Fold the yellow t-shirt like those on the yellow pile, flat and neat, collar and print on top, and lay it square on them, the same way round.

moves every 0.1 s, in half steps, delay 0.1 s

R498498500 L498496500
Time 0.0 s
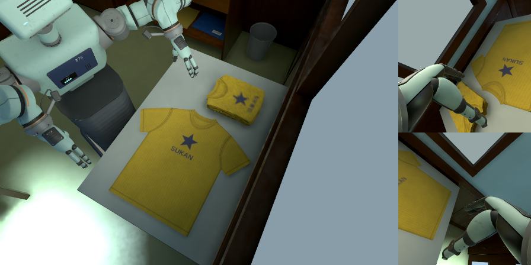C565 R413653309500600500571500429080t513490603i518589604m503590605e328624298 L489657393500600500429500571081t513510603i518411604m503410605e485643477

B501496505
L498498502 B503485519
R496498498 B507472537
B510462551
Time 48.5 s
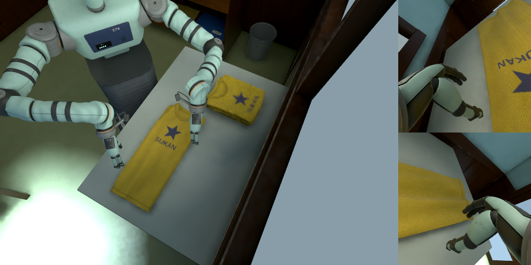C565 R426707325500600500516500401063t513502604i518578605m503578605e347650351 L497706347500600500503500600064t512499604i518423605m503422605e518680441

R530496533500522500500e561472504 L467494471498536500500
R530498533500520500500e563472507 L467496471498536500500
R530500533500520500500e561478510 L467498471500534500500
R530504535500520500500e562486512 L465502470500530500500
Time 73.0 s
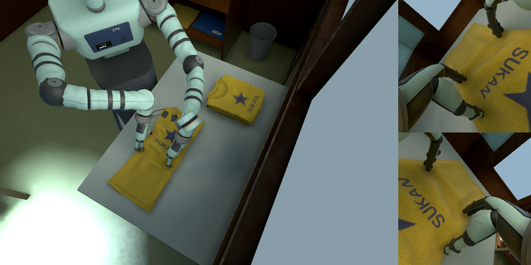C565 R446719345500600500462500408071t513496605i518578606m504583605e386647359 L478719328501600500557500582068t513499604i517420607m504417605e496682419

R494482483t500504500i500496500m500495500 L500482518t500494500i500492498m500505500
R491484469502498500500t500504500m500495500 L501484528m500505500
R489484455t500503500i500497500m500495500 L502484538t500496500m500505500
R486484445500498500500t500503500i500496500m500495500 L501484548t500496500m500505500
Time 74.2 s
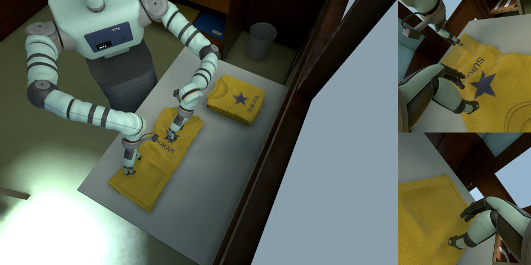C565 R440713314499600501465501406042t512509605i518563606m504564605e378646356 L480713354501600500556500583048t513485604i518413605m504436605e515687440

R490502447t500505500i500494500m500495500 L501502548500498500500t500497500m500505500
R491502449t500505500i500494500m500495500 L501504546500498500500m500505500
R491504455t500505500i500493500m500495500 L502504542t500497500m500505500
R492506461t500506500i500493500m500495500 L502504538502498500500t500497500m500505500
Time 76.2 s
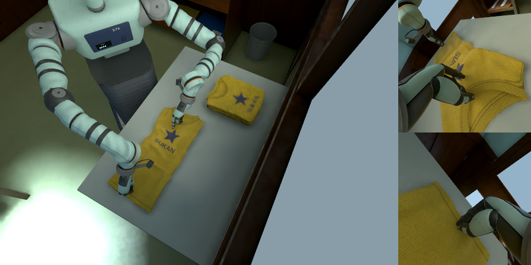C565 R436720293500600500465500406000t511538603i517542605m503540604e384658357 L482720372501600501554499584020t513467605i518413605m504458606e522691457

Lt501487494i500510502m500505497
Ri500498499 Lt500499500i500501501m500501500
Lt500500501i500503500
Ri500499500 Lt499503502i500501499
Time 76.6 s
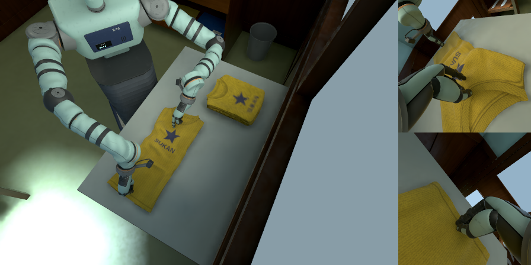C565 R436720293500600500465500406000t512535603i519541605m503541605e383657357 L482720372501600501554499584009t514460603i517419606m503459605e522691457

Li500503500
Rm500499500 Li500503500
Li500504500
hold
Li500503500
Li500503500
Li500503500
Li500503500
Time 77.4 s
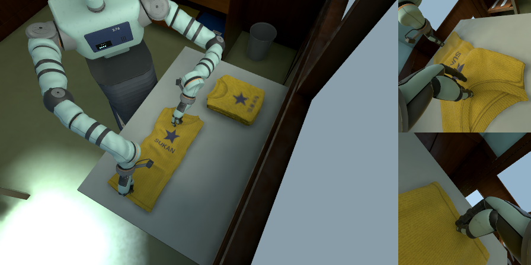C565 R436720293500600500465500406000t512535603i519541605m503540605e383657357 L482720372501600501554499584008t514462605i517425606m504459606e522691457

Li500503500
Li500503500
Li500503500
Li500504500
hold
Li500504500
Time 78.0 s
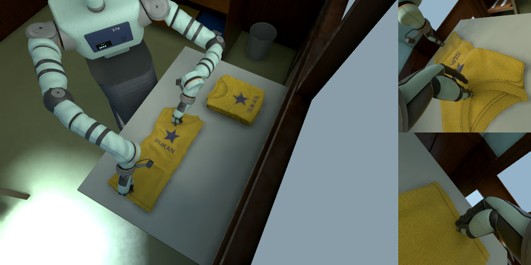C565 R436720293500600500465500406000t512535603i519541605m503540605e383657357 L482720372501600501554499584005t514462605i517431606m504459606e522691457

R496498502 L498500502496498502500i500505500
R496504502 L498504502490498505500i500505500
R498508502 L498506504489500507500i500506500
R498508502 L498506504487500509500t499498500i500506500m500503500
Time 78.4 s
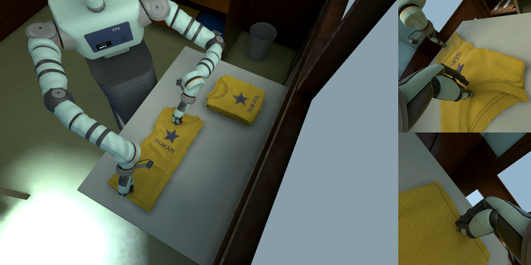C565 R436721293500600500465500406000t512535603i519541605m503540605e383658357 L482721372498600496553504585002t514462605i517437606m504459606e521692459

R498508504 L498508502487500509500t499497500i500506500m500504500
R496508504498500500500 L500508502487500507500i501507500
R496506502i499499499m500499499 L500508502489500507500i501507500
R496504502t502515493i498490495m501495497 L498506502i500507500
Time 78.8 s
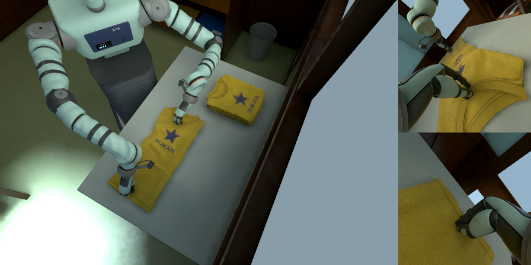C565 R436723293500600500465500406000t512535603i519541605m503540605e384660358 L481723372491599486553516584000t514461605i518444606m503461606e520697464

R496506502t505530483i497480489m501490494 L498504502i500507499
Rt508537474i496476484m501487492 Li500507499m500501499
R498506502t507533476i496480485 L500502502i500507499
R498504502t508533476i497479485 Li500505500
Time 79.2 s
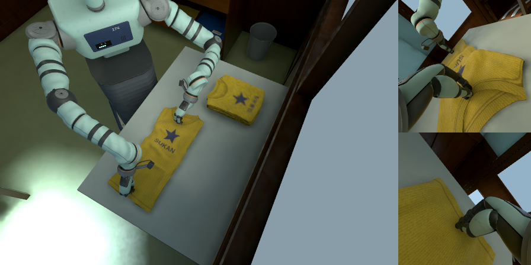C565 R436724293500600500465500406000t511540602i517535603m504539603e385660358 L481723372490598485552518583000t514461605i518452605m503461606e520698465

Rm501488493 Li500506500
Li500507499
Li499508498
Lt501485494i498511495m501505497
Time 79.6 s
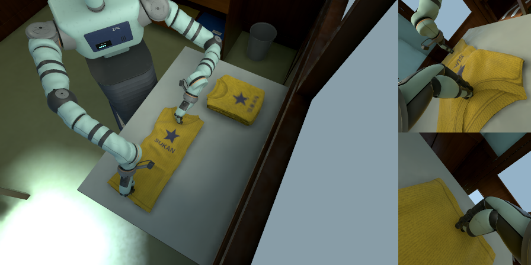C565 R436724293500600500465500406000t511542601i517535603m503539603e385660358 L481723372490598485552518583000t513462605i519455606m503461606e520698465

Lt504469484i497521490m501511494
Rt508531477 Lt508457471i496530482m502514491
Lt508459470i496530481m501514491
hold
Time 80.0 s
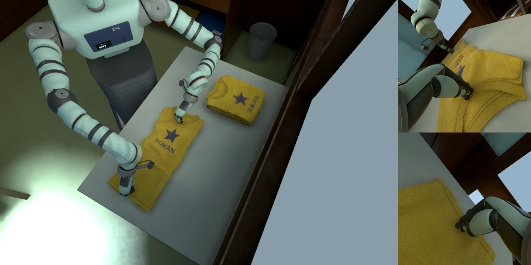C565 R436724293500600500465500406000t511542601i517535603m503539603e385660358 L481723372490598485552518583000t512456603i518459605m504464604e520698465

R498502500500498500500 Lt509465473m501509494
L500500504t509472478i497523485
R496500498500498500500 L503500506
R496502496 L503500508
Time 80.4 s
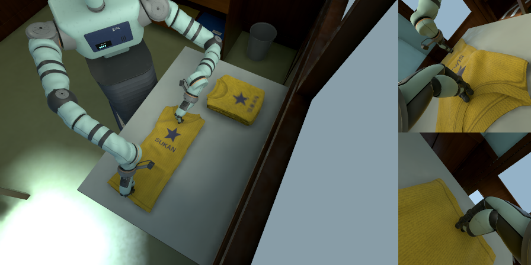C565 R436724293500600500466500406000t511542601i517535603m503538603e385661358 L482723372490598485552518583000t511447599i518463603m504469601e520699466

R497502494500496500500 L503500508
R497500494 L503500510
R497502494500496500500 L503500510
R498502496 L503500510
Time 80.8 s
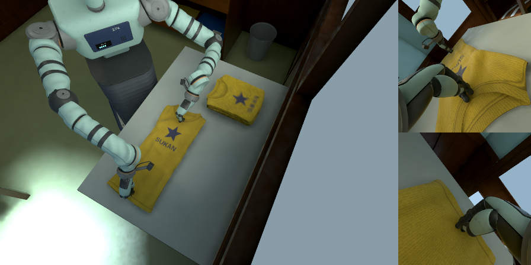C565 R436724291499600500468500405000t511542601i517535603m503538603e385661358 L483723374490598485552518583000t511447599i518462604m504469601e521698468

R498502496500496498500 L503502510
R497502494 L503500508
R495500494500498500500 L503500508
R496500496500498500500 L503502506
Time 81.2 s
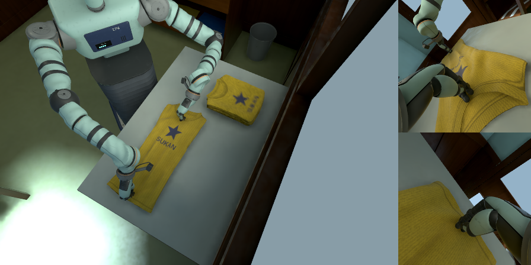C565 R436724290500600500471500404000t511542601i517535603m503538603e386662359 L484723376490598485552518583000t511447599i518462604m504469601e521698470

R496502498 L500500504
R496502498500498500500 L500500504
hold
hold
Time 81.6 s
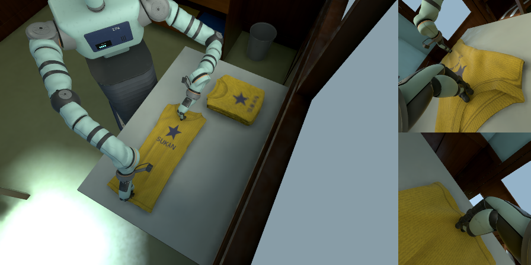C565 R436724289499600500472500404000t511542601i517535603m503538603e386662359 L484723377490598485552518583000t511447599i518462604m504469601e521698471

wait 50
R496494502500500498500t507530479i497480486 L498494500t508473479i497523485m501506496
R496486502t505516491i499493495m500500499 L498486500502500500500t505488492i498510494m499494501
R494476505500502496500t502484504i501518504m499521503 L498476500504500500500t502516504i501484503m498471507
R495466507497504494500t501461504i502538503m499535502 L498468498504500502500t501546506i501465503m499457505
